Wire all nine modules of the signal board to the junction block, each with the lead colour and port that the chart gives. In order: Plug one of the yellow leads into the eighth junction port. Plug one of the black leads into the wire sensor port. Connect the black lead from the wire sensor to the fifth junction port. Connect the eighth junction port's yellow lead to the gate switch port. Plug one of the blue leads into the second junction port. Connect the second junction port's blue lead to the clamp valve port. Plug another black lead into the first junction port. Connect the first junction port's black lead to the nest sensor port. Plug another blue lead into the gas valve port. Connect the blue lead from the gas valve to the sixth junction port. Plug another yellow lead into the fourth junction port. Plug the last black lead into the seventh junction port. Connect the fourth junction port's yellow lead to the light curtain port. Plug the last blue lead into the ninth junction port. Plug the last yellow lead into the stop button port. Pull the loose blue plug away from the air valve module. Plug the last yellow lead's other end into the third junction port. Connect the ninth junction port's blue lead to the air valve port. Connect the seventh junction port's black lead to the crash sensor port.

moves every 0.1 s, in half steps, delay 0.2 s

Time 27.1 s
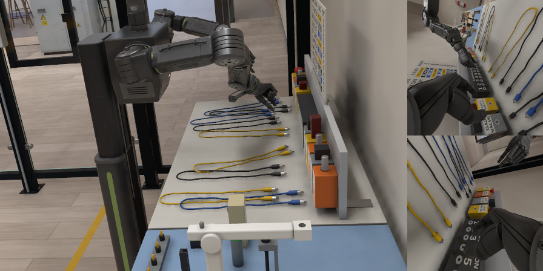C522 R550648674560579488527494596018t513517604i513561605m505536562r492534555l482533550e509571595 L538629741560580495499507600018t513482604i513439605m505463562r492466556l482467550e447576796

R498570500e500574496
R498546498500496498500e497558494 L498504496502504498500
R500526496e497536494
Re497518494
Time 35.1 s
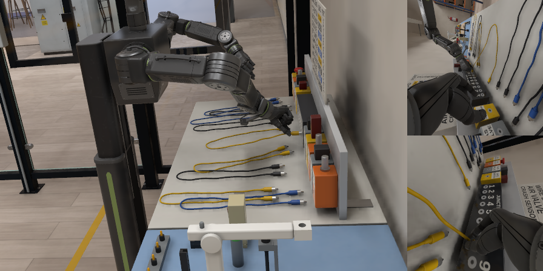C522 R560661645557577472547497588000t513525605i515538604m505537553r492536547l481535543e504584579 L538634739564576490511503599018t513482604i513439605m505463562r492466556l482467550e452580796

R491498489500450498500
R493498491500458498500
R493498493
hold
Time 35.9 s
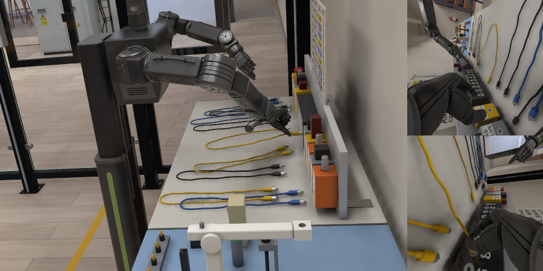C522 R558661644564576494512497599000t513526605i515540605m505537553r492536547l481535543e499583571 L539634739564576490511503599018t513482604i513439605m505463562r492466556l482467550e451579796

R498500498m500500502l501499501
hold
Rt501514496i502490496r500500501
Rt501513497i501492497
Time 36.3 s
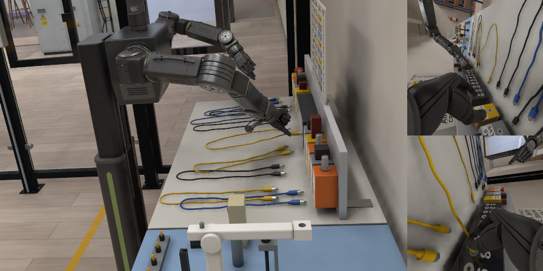C522 R558661644564576494512497599000t512527606i514541605m505537553r492536548l481535543e499583571 L539634739564576490511503599018t513482604i513439605m505463562r492466556l482467550e451579796

R496498498t501510497i501496498m500500501r500500501l500500501 L499498510
R492498499t501501499i499507501m500499504r500499504l500499503 L501498530
R488494499t500493499i498518502m500499507r500499503 L503500560
R482490502t500490499i498520501l500499505 L506500588
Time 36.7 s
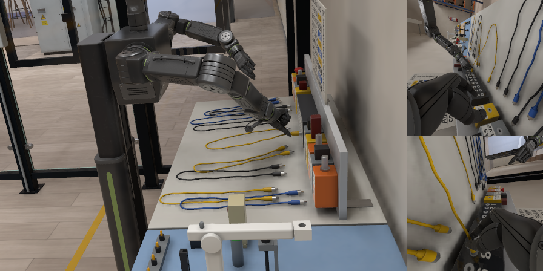C522 R558661644564576494512497599000t512527606i514541605m505537555r492535549l482534544e499583571 L539634740564577490511503599018t513482604i513439605m505463562r492466556l482467550e451579796

R474476515i498520500m500500504r500500502 L508500606
R468460534500498500500 L509500612
R467460568500496500500t500498500i500503499e525460540 L509498602
R471474602500492500500i500499499r500500502e543474574 L505500584
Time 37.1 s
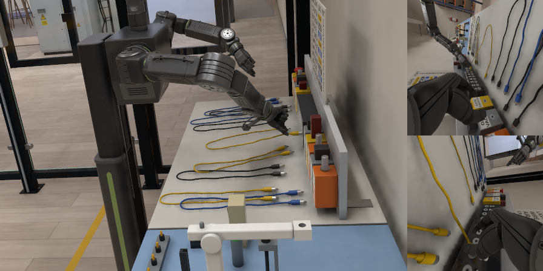C522 R555659645564576495512497599018t512518605i512560606m505536562r492534553l482533549e498582570 L540635753564576490512503599018t513482604i513439605m505463562r492466556l482467550e448579796

R478488625500490500500 L504500556
R481496637500490500500 L501500530
R481498639500490500500r500499501 L499498510
R482498641500490500500e536516609
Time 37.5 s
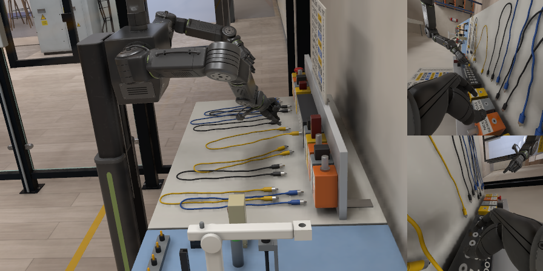C522 R551655661564576497508498600019t512517605i513561605m505536562r492534555l482533550e504577580 L541635767564576490512503599018t513482604i513439605m505463562r492466556l482467550e448579796

R480498641502490500500e530534603 Le500502500
R480498641502490500500e524536604
R483506637502490500500e516538609
R484522629502490500500e507556602
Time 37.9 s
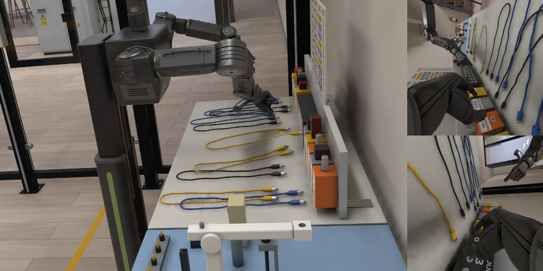C522 R549655685564577500502498600019t512517605i513561605m505536562r492534555l482533550e511579597 L541635768564577490511503599018t513482604i513439605m505463562r492466556l482467550e448580796

R489538598e501570576
R495546559e493584541
R497544525e492574515
R501530506e492556501
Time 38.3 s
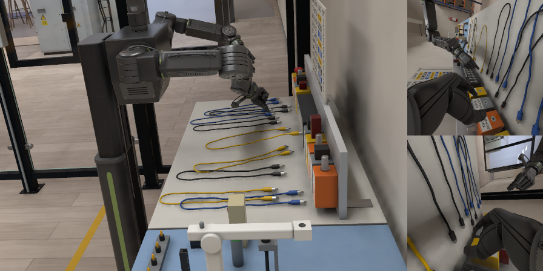C522 R547659705564577503498497600019t512517605i513561605m505536562r492534555l482533550e512587614 L542635768564576490511503599018t513482604i513439605m505463562r492466556l482467550e448579796

R500518498e494538497
Re495526494
hold
hold
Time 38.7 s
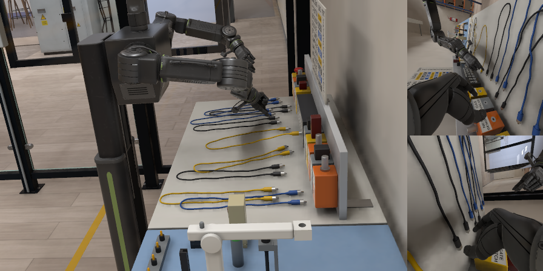C522 R547664707564577504498497600019t512517605i513561605m505536562r492534555l482533550e511597615 L542635767564577490511503599018t513482604i513439605m505463562r492466556l482467550e448579796

hold
hold
R500512498500498500500t500505500i500496500
R502526498t500506500i500495500
R502538498e488544501
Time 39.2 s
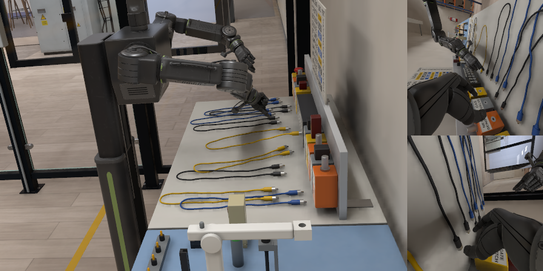C522 R547665707564577504497497600019t512517605i513561605m505536562r492534555l482533550e511599615 L542635768564576490511503599018t513482604i513439605m505463562r492466556l482467550e448579796

R502544498t500505500i500495500e484554502
R502542498t500505500i500495500
R500538496i500495500
R498526498t500505500i500495500
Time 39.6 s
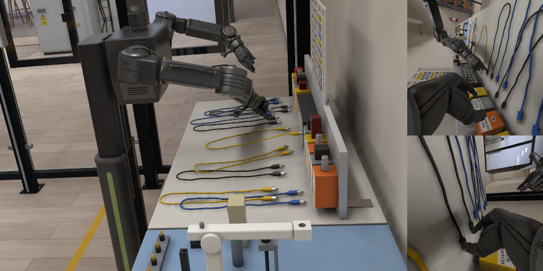C522 R548670707564577504497497600011t512523605i513557605m505536562r492534555l482533550e510604615 L542635768564576490511503599018t513482604i513439605m505463562r492466556l482467550e448579796

Rt500505500i500495500
Rt500505500i500495500
R498500498t501506500i501495500
Rt501506500i501494500
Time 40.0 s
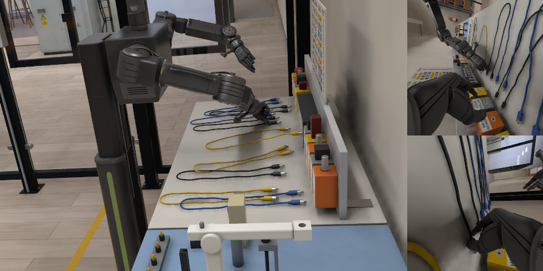C522 R548675706564577504497497600002t512528605i513551606m505536562r492534555l482533550e508609615 L542635768564576490511503599018t513482604i513439605m505463562r492466556l482467550e448579796

Rt501506499i501493499
Rt501506498i501493498
Rt501512496i502487496m500500499r500500498l501500499
Rt502517494i503482493m500500497l501500498
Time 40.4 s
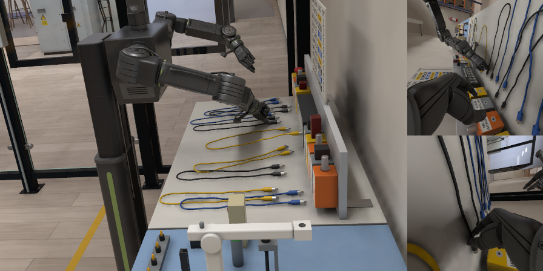C522 R548675707564577505497497600000t512532605i513548607m505536562r492534555l482533550e508609615 L541635768564576490511503599018t513482604i513439605m505463562r492466556l482467550e448579796

Rt502517494r500500497
R498488496m500500497l501500498
R494472497m500500497r500500498l500500498
R492442497498502500500r500500498l500500498
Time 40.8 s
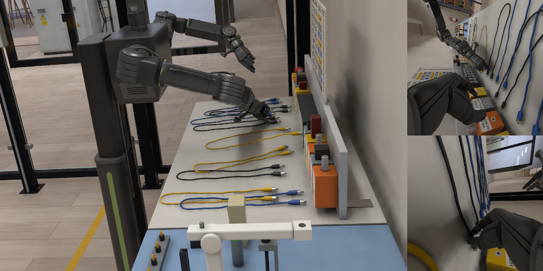C522 R548674707564576505497497600000t513533605i517547607m505537560r492534553l483533548e508609615 L541635768564576490511503599018t513482604i513439605m505463562r492466556l482467550e448579796

R492412499500504500500t502514495i497486494m500500497r500500498l500500498
R488400483500506500500t503509497i496491496r500500498l500500498
R487408455500506500500t504509497i497490496m500500498r500500498
R489432419500506500500t506510497i500487495m500500498l500501498
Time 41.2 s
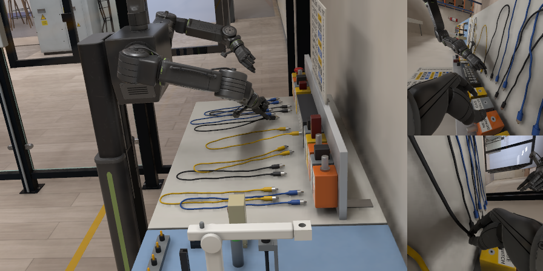C522 R548667706564577504497497600000t510536604i519545606m505537557r492533551l482533546e510604614 L542635768564577490511503599018t513482604i513439605m505463562r492466556l482467550e448579796

R491460388t506512496i501486494r499501498e493462398
R493482370500504500500t507513496i502484494m500501498e481476385
R493494362500504500500t507514495l500501499e470480379
R492498360500504500500r500501499e460484380
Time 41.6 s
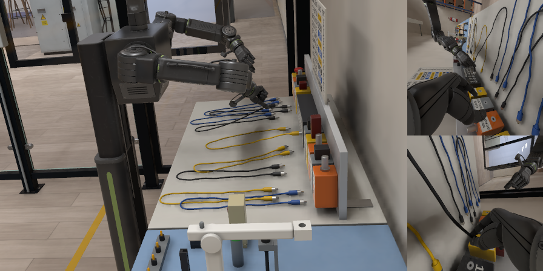C522 R546655696564577502501497600000t507536604i514546606m505537554r492534549l482534544e510595602 L541635768564576490511503599018t513482604i513439605m505463562r492466556l482467550e448579796

R492500358500504500500i503484493e453480383
R492500358498504500500t507515495r500501499
R494500358498504500500
R494500358498504500500
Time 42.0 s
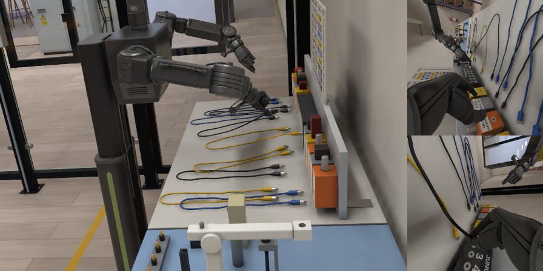C522 R545654674565576501503497600000t507535604i514545606m505538553r492535547l482535543e505592582 L542635768564576490511503599018t513482604i513439605m505463562r492466556l482467550e448579796

R494500358500504500500
R492500358500504500500
R492500358500504502500
R492500358500504502500
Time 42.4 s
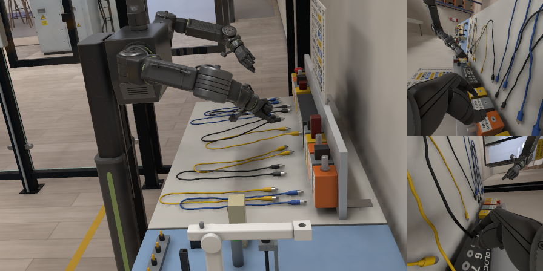C522 R545654652565576499505497600000t507536604i514546606m505538553r492535547l482535543e494589565 L542635768564576490511503599018t513482604i513439605m505463562r492466556l482467550e448579796

R492500358500504500500
R492500358500504500500
R492500358500504500500
R493500370
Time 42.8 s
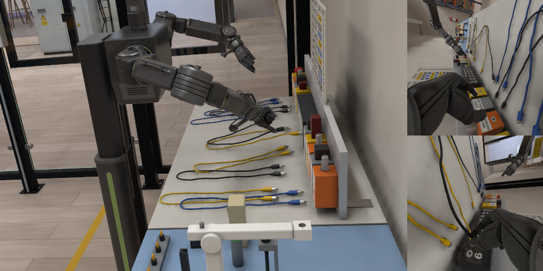C522 R544654629565576498507497600000t507536604i514546606m505538553r492535547l482535543e480584552 L542635768564576490511503599018t513482604i513439605m505463562r492466556l482467550e448579796

R494500392500504500500
R497500416
R498500428
R496498428e468490487
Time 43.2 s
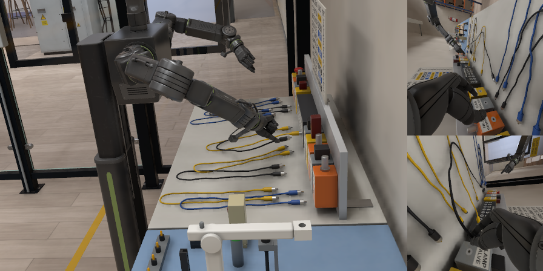C522 R543654608565576497508496600000t507536604i514546606m505538553r492535547l482535543e469577546 L541635767564576490511503599018t513482604i513439605m505463562r492466556l482467550e448579796

R496498408498504500500t507510497i502487496r500501500e449504480
R493502388498504502500t506509497i501489496e441520476
R497514380498504502500t506507498i501491497m500500501r500501501e447532480
R502526391t506509498i501490497r500500501l500500501e464538486
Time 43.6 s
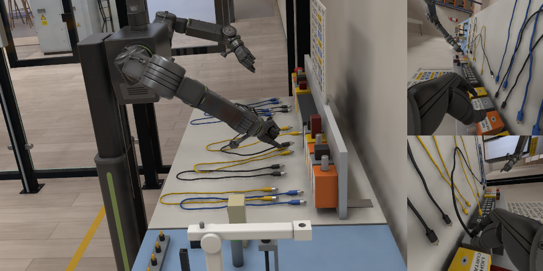C522 R543654596565576497509496600000t507536604i514546606m505538553r492535547l482535543e463575543 L542635768564577490511503599018t513482604i513439605m505463562r492466556l482467550e448579796

R512536424i501492498m500500502e489542493
R515540458r500499501e504540502 Le500502500
R512532483e511534505
R507520493t506511497i501491497
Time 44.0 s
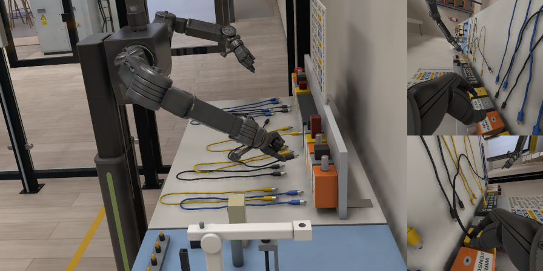C522 R543657578564576496511497599000t507533605i515544606m505538554r492536548l482535544e456580541 L541635767564576490511503599018t513482604i513439605m505463562r492466556l482467550e448579796

hold
Rt506510497l501500501
R498498500500502500500
hold
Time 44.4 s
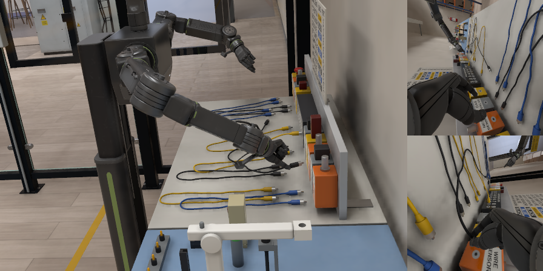C522 R545661576564577495511497599000t507533605i514544606m505538555r492535549l482535544e457585541 L542635767564576490511503599018t513482604i513439605m505463562r492466556l482467550e448579796

hold
hold
R498500500
hold
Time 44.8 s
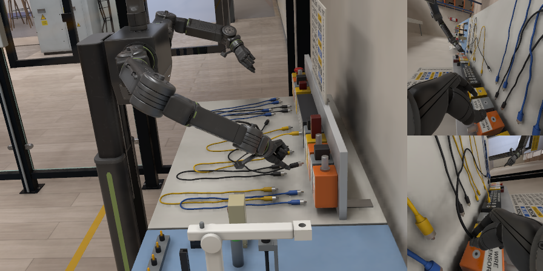C522 R545661576564577495512497599000t507533605i514544606m505538555r492535549l482535545e457584541 L542635767564577490511503599018t513482604i513439605m505463562r492466556l482467550e448579796

hold
hold
hold
hold
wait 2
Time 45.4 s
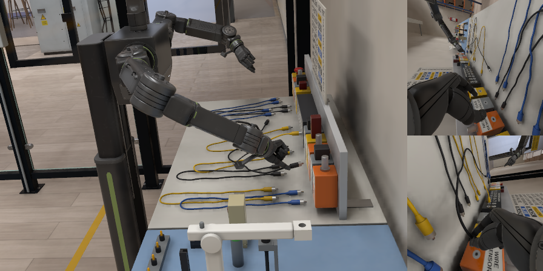C522 R545662576564577495512497599000t507533605i514544606m505538555r492535549l482535545e457585541 L542635767564576490511503599018t513482604i513439605m505463562r492466556l482467550e448579796

hold
R498498500500506500500
R498498500500516500500
R500500502500526502500
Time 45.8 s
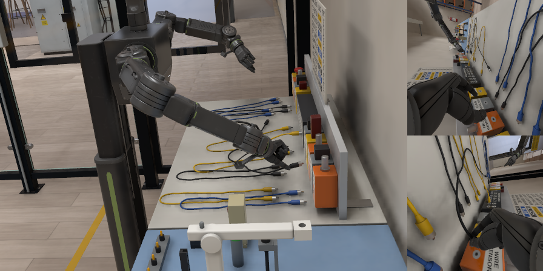C522 R545662576564577495512497599000t507533605i514544606m505538555r492535549l482535545e457585541 L542635767564576490511503599018t513482604i513439605m505463562r492466556l482467550e448579796

R500502504500536504500
R503502506501540506500
R501502506500542504500t506512497i501490497
R500500504500536504500t506513496i501489496l500500499
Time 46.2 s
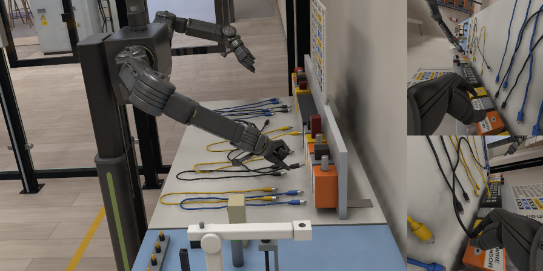C522 R545662576561578485526497596000t507533605i514544606m505538555r492535549l482535545e457584541 L541635767564576490511503599018t513482604i513439605m505463562r492466556l482467550e448579796

R498500502500528502500t506512497i501490497r500501499
R498500500500518502500t507513497i502488496m500500499
R498500500t507511497i502490496
Rt506510497i501491497
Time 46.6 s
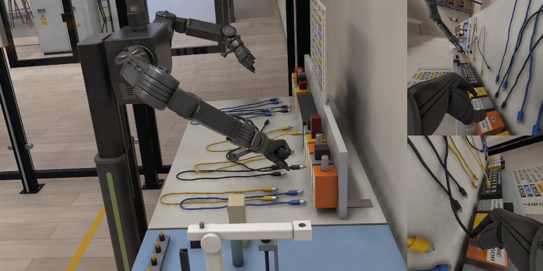C522 R545662577556579474545498589000t507534605i514545606m505538555r492535548l482535544e460580542 L542635767564577490511503599018t513482604i513439605m505463562r492466556l482467550e448579796

Rm500500501r500500501
Rl500500501
hold
hold
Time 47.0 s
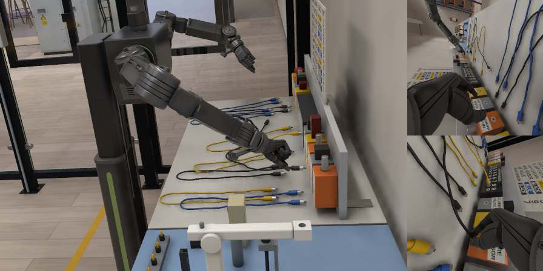C522 R545662577555579473547498588000t507534605i514545606m505538554r492536548l482535544e461580542 L542635767564576490511503599018t513482604i513439605m505463562r492466556l482467550e448579796

hold
hold
hold
R502496504
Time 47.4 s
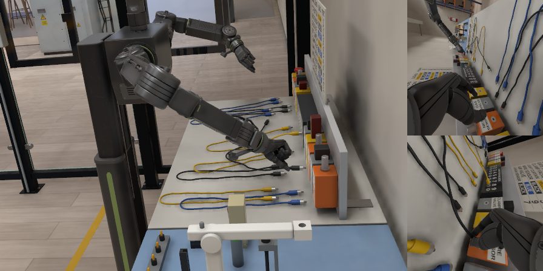C522 R545662577555579473547498588000t507534605i514545606m505538555r492536549l482535545e461580542 L542635767564576490511503599018t513482604i513439605m505463562r492466556l482467550e448579796

R507494505
R515494504
R516496502
R514498500
hold
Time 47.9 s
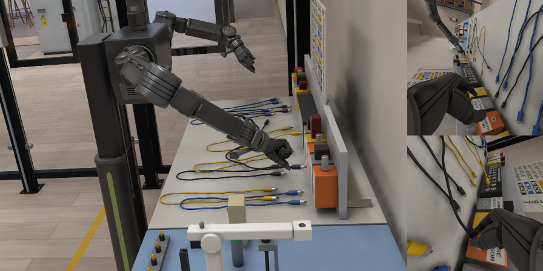C522 R547662577555579473547498588000t507534605i514545606m505538555r492536549l482535545e462579542 L541635767564576490511503599018t513482604i513439605m505463562r492466556l482467550e448579796

Rt507511498i502490497r500499500
Rt506513497i502489496
Rt506514496i502488495m500500499r500500499l500500499
Rt506516495i502487495m500500498
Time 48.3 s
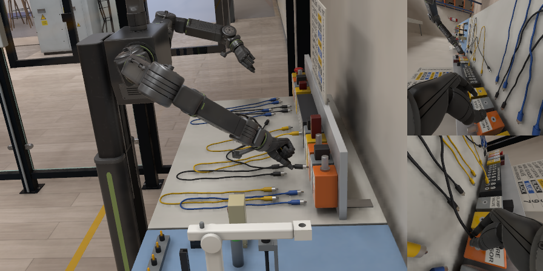C522 R548662578555579473547498588000t507533605i514544606m505538555r492536549l482535545e463579543 L541635767564576490511503599018t513482604i513439605m505463562r492466556l482467550e448579796

Rt506518494i502486494r500501498
Rt506520493i502485493l500500499
Rt504517495i499488495
Rt505518495i500487495
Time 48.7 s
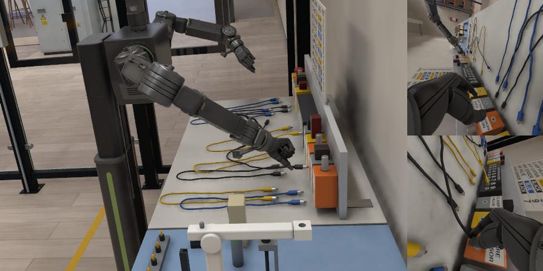C522 R549662577555579473547498588000t509532606i517542605m505538553r492536548l482535544e464579543 L542635767564576490511503599018t513482604i513439605m505463562r492466556l482467550e448579796

Rt506519495i502485494
Rt506520494i503483493
hold
Rt506521493i503483493
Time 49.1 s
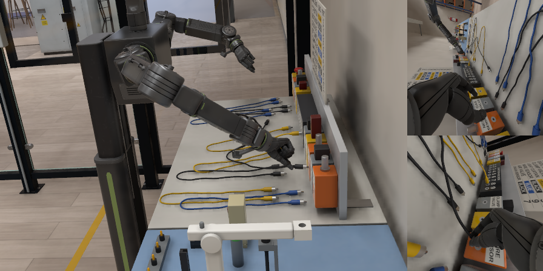C522 R548662578555579473547498588000t507533606i514544606m505538553r492536547l482535543e463579543 L541635767564576490511503599018t513482604i513439605m505463562r492466556l482467550e448579796

hold
hold
R494500499
R486500500
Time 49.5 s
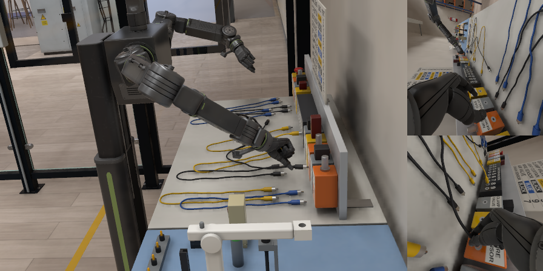C522 R548662578555579473547498588000t508533606i515543606m505538553r492536547l482535543e464579543 L541635767564576490511503599018t513482604i513439605m505463562r492466556l482467550e448579796

R480500500
R478498502t505516495i501487495m500500499l500501500
R482498502t505512497i501491497m501500500
Rm500500501r499500501l501500501
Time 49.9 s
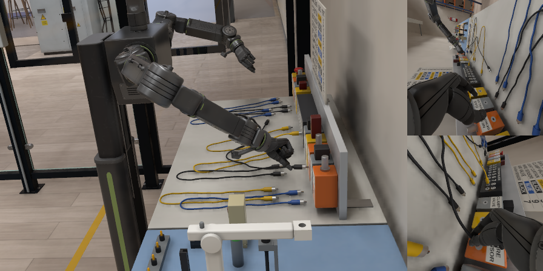C522 R547662577555579473547498588000t508533606i515543606m505538553r492536547l482535543e462579543 L542635767564577490511503599018t513482604i513439605m505463562r492466556l482467550e448579796

Rm500500502
Rr500499502
hold
hold
